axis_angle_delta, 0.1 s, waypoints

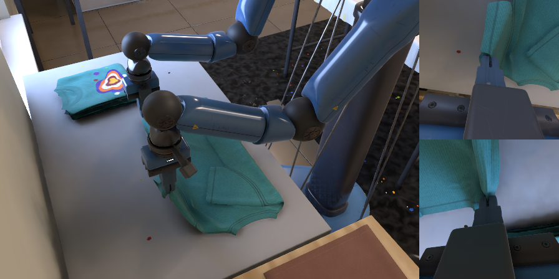R 515 -221 44, 2 0 -100, 100 0 2, 3. L 567 128 115, 2 0 -100, -100 0 -2, 2. Base. Camera 725 684 832, -30 -64 -71, -90 43 0

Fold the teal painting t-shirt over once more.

right position: -1.4 0.0 0.7; rotation: 0.05 -1.00 0.00 7.0; gripper: 0.0
left position: -4.9 0.0 2.1; rotation: 0.01 -1.00 -0.01 6.4; gripper: 0.3
base: 0.0 0.0 0.0
